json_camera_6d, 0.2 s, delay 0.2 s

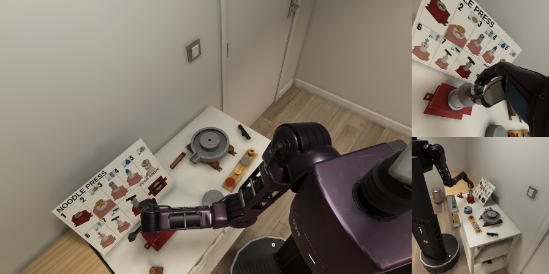R -210 295 912, 6 60 80, -53 -65 54, 20, tips 11 21 104, 20 54 105, 6 54 105, -8 36 47, -18 35 43. Base. Camera 1097, -7 -59 -80
{"arm": {"position": [-0.210, 0.295, 0.912], "rotation": [-0.843, 0.459, -0.280, -0.534, -0.653, 0.537], "gripper": 0.020, "thumb": [0.011, 0.021, 0.104], "index": [0.020, 0.054, 0.105], "middle": [0.006, 0.054, 0.105], "ring": [-0.008, 0.036, 0.047], "little": [-0.018, 0.035, 0.043]}, "base": [0.000, 0.000, 0.000]}

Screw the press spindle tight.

{"arm": {"position": [-0.210, 0.295, 0.912], "rotation": [-0.603, 0.664, -0.442, -0.795, -0.455, 0.401], "gripper": 0.034, "thumb": [0.012, 0.016, 0.104], "index": [0.020, 0.061, 0.105], "middle": [0.005, 0.063, 0.105], "ring": [-0.008, 0.034, 0.050], "little": [-0.018, 0.033, 0.046]}, "base": [0.000, 0.000, 0.000]}
